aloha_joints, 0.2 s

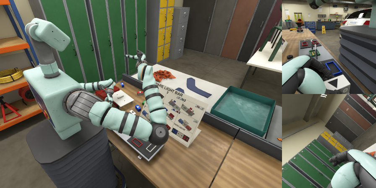R joints 37 62 -10 130 -110 34 -83, 413 -110 517, -5 99 12, 100 6 -4, 81, tips 13 -10 103, 18 89 104, 3 90 105. L joints 28 28 -36 92 135 -117 9, 277 80 84, -70 -2 -71, 2 100 -5, 21, tips 13 -17 105, 17 -51 106, 3 -51 106. Torso joints 354. Base. Camera -142 -709 806, 59 57 -57, 69 -72 -1
[0.480, 0.488, -0.624, 1.609, 2.349, -2.043, 0.159, 0.26, 0.013, -0.017, 0.105, 0.017, -0.051, 0.106, 0.003, -0.051, 0.106, 0.641, 1.078, -0.166, 2.267, -1.914, 0.588, -1.454, 1.00, 0.013, -0.010, 0.103, 0.018, 0.089, 0.104, 0.003, 0.090, 0.105, 0.354, 0.000, 0.000, 0.000]

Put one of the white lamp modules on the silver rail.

[0.474, 0.485, -0.624, 1.601, 2.339, -2.041, 0.147, 0.08, 0.014, -0.032, 0.102, 0.017, -0.042, 0.103, 0.004, -0.046, 0.104, 0.640, 1.078, -0.166, 2.268, -1.914, 0.588, -1.454, 1.00, 0.013, -0.010, 0.103, 0.018, 0.089, 0.104, 0.003, 0.090, 0.105, 0.354, 0.000, 0.000, 0.000]
